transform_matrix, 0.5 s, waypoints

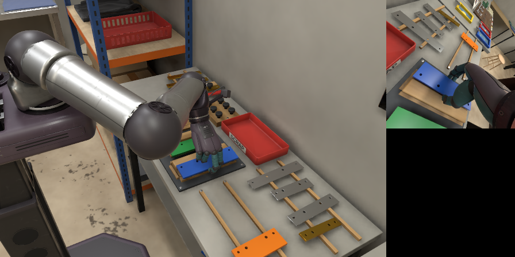R 436 -131 894, -1 15 -99, 1 -99 -15, 45, tips 15 16 124, 23 77 125, 6 77 125, -10 42 56, -22 42 51. Base. Camera 76 -731 1552, 36 71 -61, 89 -46 0
matrix: 1.000 0.014 -0.011 0.436 0.015 -0.988 0.152 -0.131 -0.009 -0.152 -0.988 0.894; gripper: 0.045; thumb: 0.015 0.016 0.124; index: 0.023 0.077 0.125; middle: 0.006 0.077 0.125; ring: -0.010 0.042 0.056; little: -0.022 0.042 0.051
base: 0.000 0.000 0.000

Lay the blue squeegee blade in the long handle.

gripper: 0.053; thumb: 0.015 0.011 0.124; index: 0.023 0.081 0.125; middle: 0.006 0.082 0.125; ring: -0.011 0.042 0.056; little: -0.021 0.042 0.050
